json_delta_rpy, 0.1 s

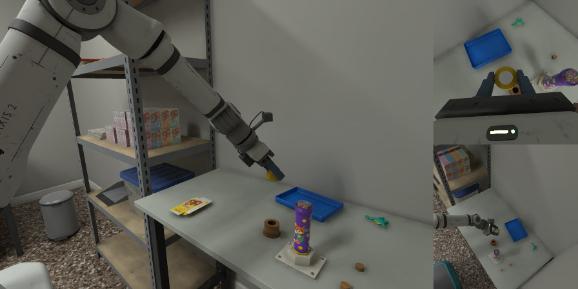R 710 -78 180, 57 -32 -75, -49 -87 0, 46. Camera 162 -423 419, 66 71 -23, 73 -69 -4

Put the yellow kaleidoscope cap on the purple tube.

{"arm": {"position": {"x": -12.3, "y": -20.4, "z": 5.3}, "rotation": {"roll": 0.0, "pitch": -0.5, "yaw": -2.7}, "grip": 0.37}}
